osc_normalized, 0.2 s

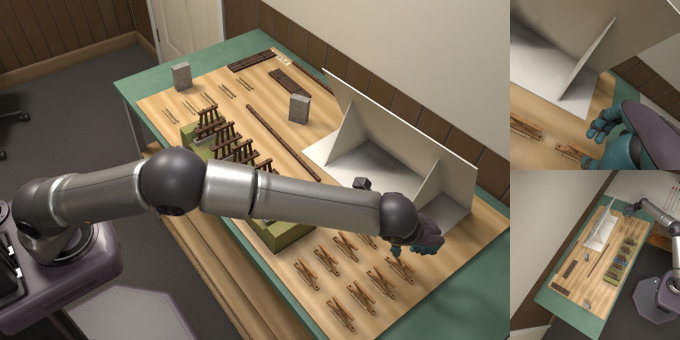R 635 -432 101, -1 0 -100, 100 -9 -1, 23, tips 15 28 124, 24 65 125, 6 66 125, -10 40 66, -21 39 60. Base. Camera 115 -631 861, 38 55 -74, 82 -58 0

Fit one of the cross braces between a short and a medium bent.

[0.025, -0.045, -0.055, 0.000, -0.004, 0.045, 0.53, 0.000, 0.000, 0.000, 0.000, 0.000, 0.000, 0.000, 0.000, 0.000, 0.000, 0.000, 0.000, 0.000, 0.000, 0.000, 0.000, 0.000, 0.000]
